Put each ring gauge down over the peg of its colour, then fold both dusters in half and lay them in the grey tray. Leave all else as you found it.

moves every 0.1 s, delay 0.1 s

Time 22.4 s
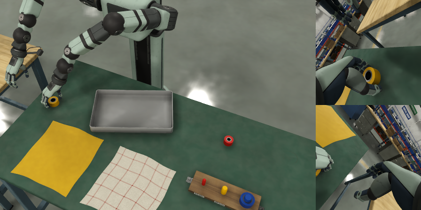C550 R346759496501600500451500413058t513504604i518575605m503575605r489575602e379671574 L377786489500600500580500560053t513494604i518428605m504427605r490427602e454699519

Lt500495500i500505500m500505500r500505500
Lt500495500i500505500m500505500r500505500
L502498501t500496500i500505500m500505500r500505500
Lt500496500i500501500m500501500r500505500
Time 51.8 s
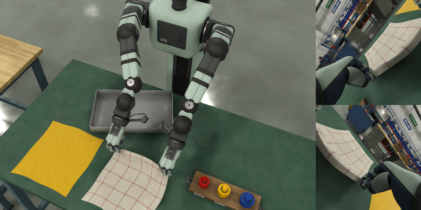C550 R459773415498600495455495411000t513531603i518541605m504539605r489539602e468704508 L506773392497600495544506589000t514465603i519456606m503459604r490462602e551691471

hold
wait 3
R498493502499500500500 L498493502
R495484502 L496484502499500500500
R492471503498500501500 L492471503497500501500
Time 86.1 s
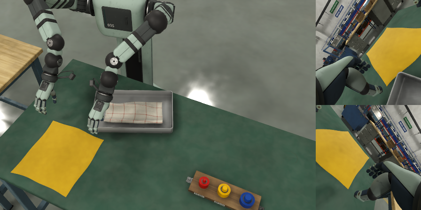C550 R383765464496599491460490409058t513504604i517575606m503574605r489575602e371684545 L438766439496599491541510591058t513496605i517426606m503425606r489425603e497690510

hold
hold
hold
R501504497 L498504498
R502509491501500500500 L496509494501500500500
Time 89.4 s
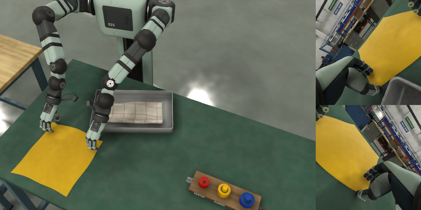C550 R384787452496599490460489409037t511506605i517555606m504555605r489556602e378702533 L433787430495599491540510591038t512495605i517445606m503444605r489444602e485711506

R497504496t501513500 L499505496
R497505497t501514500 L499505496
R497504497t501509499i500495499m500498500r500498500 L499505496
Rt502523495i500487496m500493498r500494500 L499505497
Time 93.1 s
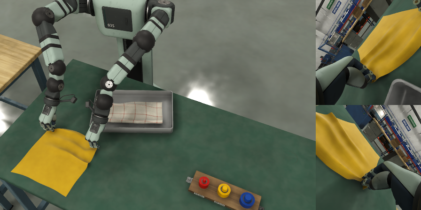C550 R383787451497600493460492409000t513534605i518543606m503539605r489538602e378702533 L432787430497600493540508591000t511458598i517469601m503462605r489462603e484711506

R500488500 L501488501
R500478500501500499500 L501479501501500500500
R499470499 L500470501
R498472499501500500500 L500472501501500499500
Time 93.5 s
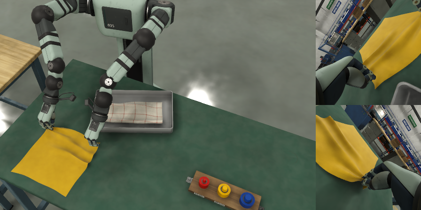C550 R383782450498600494460493408000t513534605i518543606m503539605r489538602e378699534 L432782429497600494540507591000t511458598i517469601m503462605r489462603e484708507

R499480500 L500480501t505480487i499511493m501509493r500496499
R500489500 L500489501t503486492i500507496m501506495
R500496500 L501495501t502492496i501503498m500504496
Lt501500499i502499500m500503497
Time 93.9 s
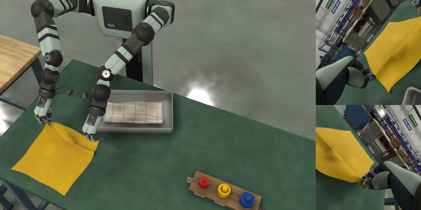C550 R382773450498600495460494408000t513534605i518543606m503539605r489538602e379695536 L432773429498600495540506592000t511458598i517468601m504460605r489459602e484703508

Lt500507502i504495502m500501499
Lt499512503i504492504m501500500
Li503494503
hold
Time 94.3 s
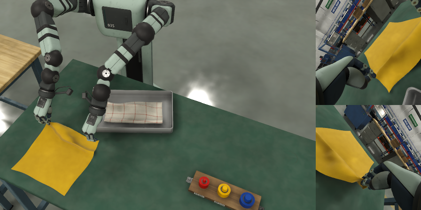C550 R382773449498600495460494408000t513534605i518543606m503539605r489538602e379695536 L432773429498600495540506592000t511460598i519465603m503460605r489458602e484703508

hold
Li502496502
Lt497509502i503495502
hold
Lt497509502
Lt497508502m500498501r500499501
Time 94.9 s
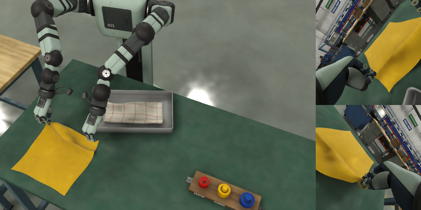C550 R382773449498600495460494408000t513534605i518543606m503539605r489538602e379695536 L432773429498600495540506592000t510466599i521461604m503460605r489458602e484703508

Lt499511503i501489503m500489502r499489502
L501500502t500520503i500475504m500479502r499477502
L500500503t502523502i500469503m500471500r500475500
L499501503t502518501i498475500m501479499
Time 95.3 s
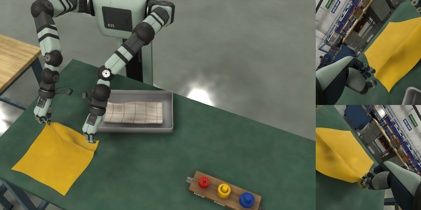C550 R382773449498600495460494408000t513534605i518543606m503539605r489538602e379695536 L432773429498600495540506592024t509482603i522447608m503445607r488442604e484703508

L499502503i498483498m501485498r501489499
L498503503i498488498r501492499
L498503504t501501501i499491498
L498503504i499493498
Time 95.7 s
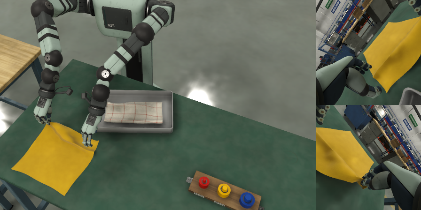C550 R382773449498600495460494408000t513534605i518543606m503539605r489538602e379695536 L431775430498600495540506592056t511496603i519428608m504426605r490426603e483703508

L497503504i499495498
L497503504499500501500i500496498
L498503504t501500500i500496497
L499502503
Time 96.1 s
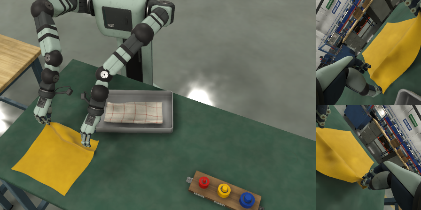C550 R382773449498600495460494408000t513534605i518543606m503539605r489538602e379695536 L429776431497600494540507592058t512496604i518426608m504425605r490425602e483704508

L499502503i500498498
L499501503i499501499
hold
L500501502
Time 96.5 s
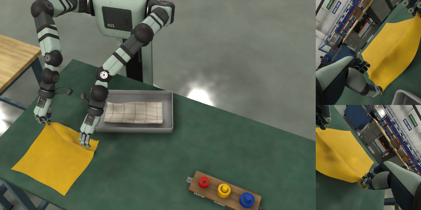C550 R382773449498600495460494408000t513534605i518543606m503539605r489538602e379695536 L429777432497600494540507592059t512496604i518424606m504425605r490425602e483704508

L500503502i500501500
L501506501
L501510501
L501512501
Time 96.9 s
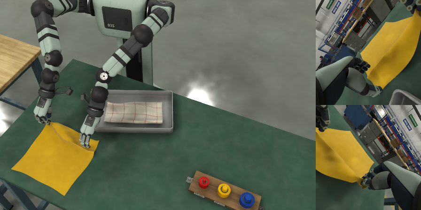C550 R382773449498600495460494408000t513534605i518543606m503539605r489538602e379695536 L428780432497600494540507592058t512496604i517425605m504425605r490425602e482705508

L501513501
L501513501
L500511501
L500510501
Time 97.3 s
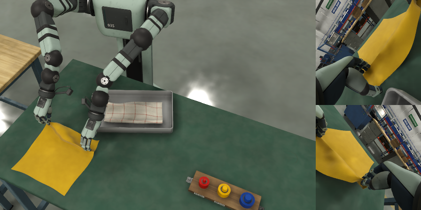C550 R382773449498600495460494408000t513534605i518543606m503539605r489538602e379695536 L428786432497600494540507591058t512496604i517425605m504425605r490425602e482709507

L501508501
L501504501
hold
Lt500499501
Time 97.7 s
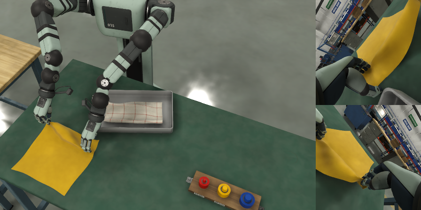C550 R382773450498600495460494408000t513534605i518543606m503539605r489538602e379695536 L428787432497600494540507592059t512497604i517426605m504425605r490425602e481711507

hold
Lt500498501
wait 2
L501505501501500499500t500499500i500502500m500502500r500502500
L501505500502500499500t500496500i500505500m500506501r500506500
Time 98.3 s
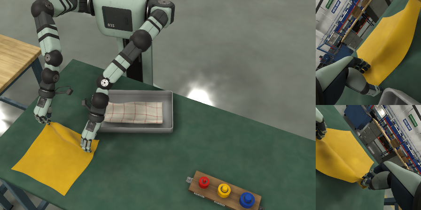C550 R382773450498600495460494408000t513534605i518543606m503539605r489538602e379695536 L428787432497600494540506592059t513497605i517426605m504425605r490425602e481711507

L500505500t500492500i500508500m500509501r500509500
L500504499t500489500i500510500m500511500r500511500
L500504498i500511500m500511500r500511500
L500504498i500511500m500511500r500510500
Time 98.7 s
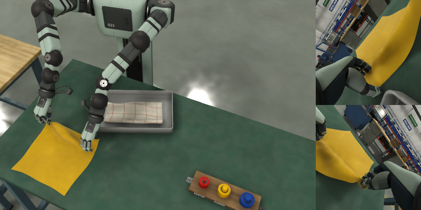C550 R382773450498600495460494408000t513534605i518543606m503539605r489538602e379695536 L428788431498600497540504592049t512497605i517435606m504435606r490435602e479713507

L500504498498500500500t500488500i500505500m500506500r500505500
L499503498i500504500m499504500r500504500
L500503498497500501500t500488500
L500503497496500502500t501488500
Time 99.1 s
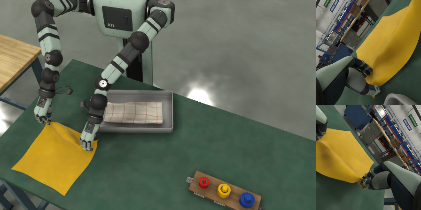C550 R382773450498600495460494408000t513534605i518543606m503539605r489538602e379695536 L427788430498600495540505592039t512495605i517443606m503443606r490443602e478714508

L500503497496500502500t501487500
L499503498496500502500t500487500
L499503498496500502500
L500503498496500502500t501487500
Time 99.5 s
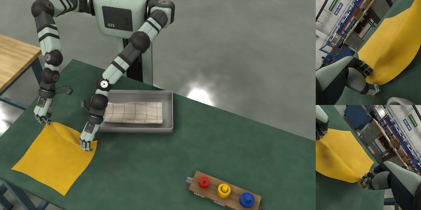C550 R382773450498600495460494408000t513534605i518543606m503539605r489538602e379695536 L427787429495599491539511591036t512493605i517445606m503444606r490444602e479714507

L500504497t501485500
L500504498498500500500t501488498i500507498m501505498r500502500
L500505499t503471492i500517494m501511496r500506500
L500505498t505459484i499524491m501515495r500509500
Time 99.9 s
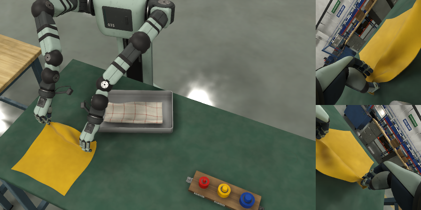C550 R382773450498600495460494408000t513534605i518543606m503539605r489538602e379695536 L427787428495599488539513591025t512485605i517449604m503447605r490445602e479714507

Lt504468487i499517494r500508500
Lt501484494i499509497m500506499r500507500
L501499502t500490497i499507499m500504500r500507500
Lt500495499i499505499
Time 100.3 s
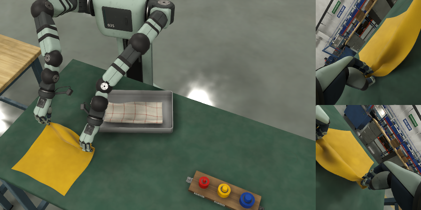C550 R382773449498600495460494408000t513534605i518543606m503539605r489538602e379695536 L426788427495599487539514591000t514469602i518458603m504455603r490455603e479715507

Lt500497500i499504500m500504500r500505499
Lt500498500r500504499
Lt499499500i500503500m500503500
Lt499500500
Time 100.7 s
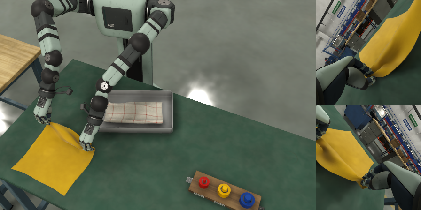C550 R382773449498600495460494408000t513534605i518543606m503539605r489538602e379695536 L426788427495599487539514591001t514471603i517458604m504457605r490461602e479715507

Lt499501501i500502500
L501501502502500499500t500495499i500505499m500504499
L501502502506500498500t501481493i499513495m500508497
L501501502508500497500t504468482i498521488m501513493
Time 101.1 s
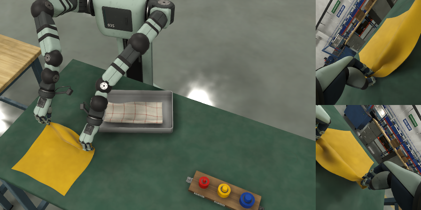C550 R382773449498600495460494408000t513534605i518543606m503539605r489538602e379695536 L426788426495599489539512591001t514471604i518459605m503457605r490462602e479715507

L501501503506500497500t505463477i497524485m502514492
L501500503504500498500m502514492
L502498503
L502495503500500500500t505464478
